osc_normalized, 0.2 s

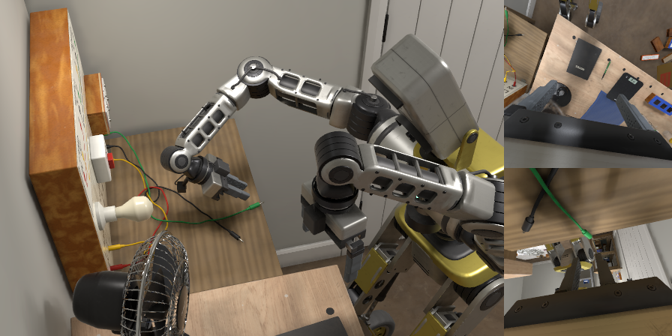R 330 -344 77, -70 29 -65, -34 -94 -5, 28. L 437 162 472, 0 0 -100, 0 100 0, 110. Base. Camera 870 705 1367, -33 -61 -72, -87 50 -2

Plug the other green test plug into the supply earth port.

[-0.011, 0.020, -0.028, -0.025, 0.000, 0.223, 0.49, 0.000, 0.000, 0.000, 0.000, 0.000, 0.000, -1.00, 0.000, 0.000, 0.000]
